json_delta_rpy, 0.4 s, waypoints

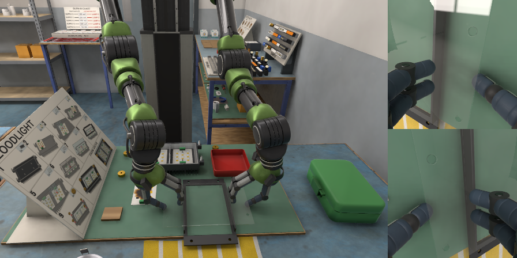R 658 33 801, 0 50 -87, 1 87 50, 37, tips 0 -29 146, 12 25 146, -12 26 146. L 657 240 802, 1 -50 -87, 0 87 -50, 37, tips 0 29 146, 12 -26 147, -12 -26 147. Base. Camera 1183 70 1347, -87 4 -50, 5 100 1

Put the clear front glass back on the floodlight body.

{"right": {"position": {"x": 0.4, "y": 8.9, "z": 2.8}, "rotation": {"roll": 0.1, "pitch": 0.0, "yaw": 0.1}, "grip": 0.19, "thumb": {"thumb_x": 0.0, "thumb_y": 3.8, "thumb_z": -0.8}, "index": {"index_x": 0.0, "index_y": -0.4, "index_z": 0.0}, "middle": {"middle_x": 0.0, "middle_y": -0.3, "middle_z": 0.0}}, "left": {"position": {"x": 0.3, "y": -8.6, "z": 3.2}, "rotation": {"roll": -0.1, "pitch": 0.0, "yaw": 0.0}, "grip": 0.19, "thumb": {"thumb_x": 0.0, "thumb_y": -3.7, "thumb_z": -1.3}, "index": {"index_x": 0.0, "index_y": 0.0, "index_z": 0.3}, "middle": {"middle_x": 0.0, "middle_y": -0.1, "middle_z": -0.1}}, "base": {"forward": 0.1, "left": 0.0, "turn_left": 0.0}}
